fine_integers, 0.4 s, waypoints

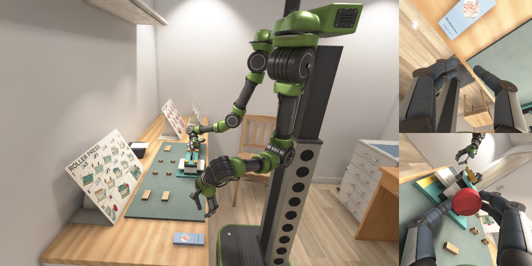R 444 -164 924, 3 100 1, 49 -3 87, 44, tips 0 -30 144, 12 31 145, -12 32 146. L 364 349 933, 0 0 -100, 76 -65 0, 29, tips 0 23 146, 12 -22 147, -12 -22 147. Base. Camera 376 962 1510, 3 -93 -37, -100 -4 3
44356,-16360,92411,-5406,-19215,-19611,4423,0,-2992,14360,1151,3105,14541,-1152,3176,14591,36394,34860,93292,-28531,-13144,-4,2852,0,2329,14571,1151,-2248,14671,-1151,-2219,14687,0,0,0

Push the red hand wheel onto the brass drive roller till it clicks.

44198,-17368,92411,-5385,-19213,-19578,2983,0,-327,13438,1152,970,13980,-1152,946,14004,36386,35060,93292,-28627,-12957,-1,2784,0,2325,14575,1151,-2192,14665,-1151,-2208,14692,3,52,18
